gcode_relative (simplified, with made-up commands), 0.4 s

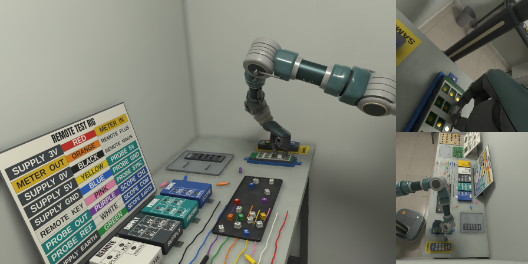R -39 -522 42, 19 2 -98, -24 97 -3, 2, tips 15 35 124, 16 60 125, 7 45 63, -10 42 56, -22 42 51. Base. Camera 1039 26 561, -70 -64 -32, -64 76 -10

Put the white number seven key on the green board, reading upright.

G91 G1 X0.9 Y-0.2 Z-1.7 A-0.2 B3.0 C0.0 S0.0
M100 (thumb) 1.7 0.8 0.3
M100 (ring) -0.3 1.2 -0.5
